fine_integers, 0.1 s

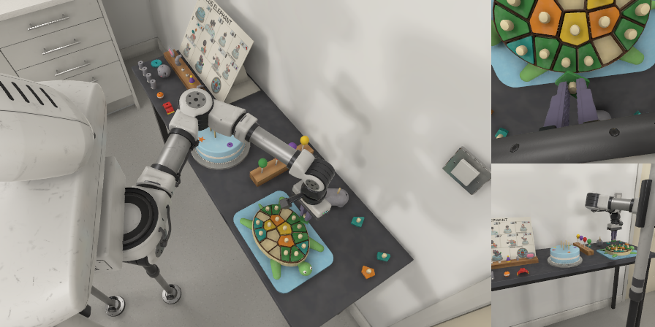R 682 106 875, 0 -1 -100, -45 90 -1, 11. Base. Camera 424 -318 1828, 9 56 -83, 99 -16 0
68245,10611,87499,-7191,30573,-130,1086,0,0,0

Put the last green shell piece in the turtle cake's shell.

64960,13525,86521,-3087,31257,-140,46,-4,7,-1
